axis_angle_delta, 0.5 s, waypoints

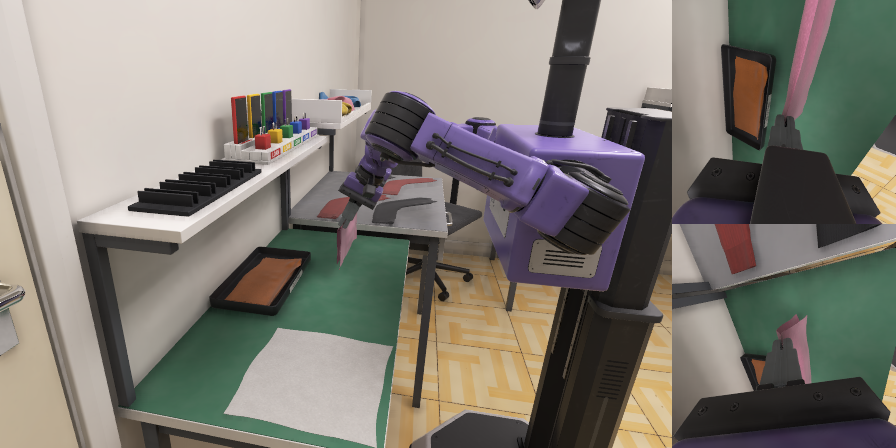R 470 -332 881, 42 -1 -91, -91 2 -42, 2. L 476 -119 881, 43 -1 -90, -90 1 -43, 2. Base. Camera 310 873 1254, 18 -92 -35, -98 -19 2

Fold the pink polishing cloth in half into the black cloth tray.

right position: 3.7 8.4 0.9; rotation: 0.01 -1.00 0.02 13.7; gripper: 0.0
left position: 3.5 8.5 0.9; rotation: -0.01 -1.00 0.01 13.8; gripper: 0.0
base: 0.0 0.0 0.0
